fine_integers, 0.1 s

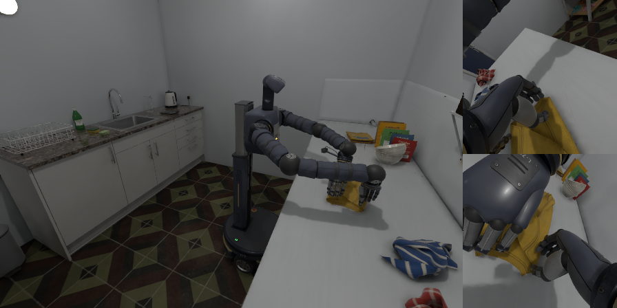R 612 -306 927, 0 0 -100, 19 98 0, 30, tips 15 24 124, 21 69 125, 4 70 125, -12 70 122, -28 72 109. L 485 -283 928, 0 0 -100, 19 98 0, 30, tips 15 -25 124, 21 -69 126, 4 -69 125, -12 -70 121, -28 -71 109. Base. Camera 429 -1278 1525, -41 82 -41, 90 44 -1
61157,-30577,92660,-2973,-31256,-32,3028,1524,2426,12448,2083,6942,12527,406,6966,12530,-1235,6994,12170,-2780,7180,10916,48468,-28335,92823,-3008,-31255,-67,2975,1481,-2460,12395,2090,-6935,12568,417,-6936,12516,-1227,-6962,12112,-2782,-7147,10932,0,0,0

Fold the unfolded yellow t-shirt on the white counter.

61176,-30601,92633,-3001,-31254,-35,3015,1542,2399,12436,2080,6945,12526,426,7030,12517,-1219,6960,12164,-2759,7154,10938,48512,-28390,92756,-2980,-31251,-67,2922,1478,-2461,12395,2087,-6934,12567,420,-6935,12512,-1224,-6966,12108,-2786,-7114,10954,1,0,0
